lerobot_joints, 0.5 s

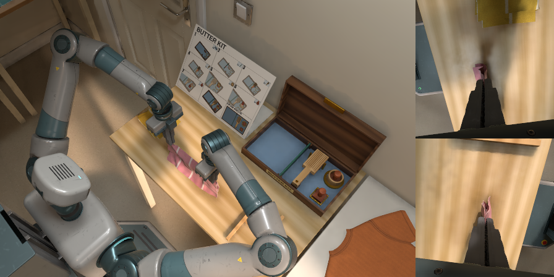R joints 123 44 -96 119 -60 90 -15, 468 -181 119, 0 5 -100, -100 -1 0, 2. L joints 134 23 -110 113 -52 73 -12, 467 43 118, -1 -5 -100, 100 0 -1, 2. Torso joints 453. Base. Camera 98 -557 1259, 36 38 -85, 71 -71 -2
{"right_j1.pos": 122.7, "right_j2.pos": 43.5, "right_j3.pos": -95.9, "right_j4.pos": 119.3, "right_j5.pos": -60.5, "right_j6.pos": 90.2, "right_j7.pos": -15.1, "right_grip.pos": 2, "left_j1.pos": 133.9, "left_j2.pos": 22.7, "left_j3.pos": -110.0, "left_j4.pos": 113.0, "left_j5.pos": -51.7, "left_j6.pos": 72.9, "left_j7.pos": -12.0, "left_grip.pos": 2, "t1.pos": 452.8, "forward.pos": 0.0, "left.pos": 0.0, "turn_left.pos": 0.0}

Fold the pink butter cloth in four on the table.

{"right_j1.pos": 114.6, "right_j2.pos": 40.9, "right_j3.pos": -100.0, "right_j4.pos": 111.0, "right_j5.pos": -69.7, "right_j6.pos": 86.5, "right_j7.pos": -22.0, "right_grip.pos": 3, "left_j1.pos": 125.6, "left_j2.pos": 20.4, "left_j3.pos": -115.0, "left_j4.pos": 105.0, "left_j5.pos": -58.6, "left_j6.pos": 69.9, "left_j7.pos": -17.8, "left_grip.pos": 4, "t1.pos": 452.2, "forward.pos": 0.1, "left.pos": -0.1, "turn_left.pos": 0.0}
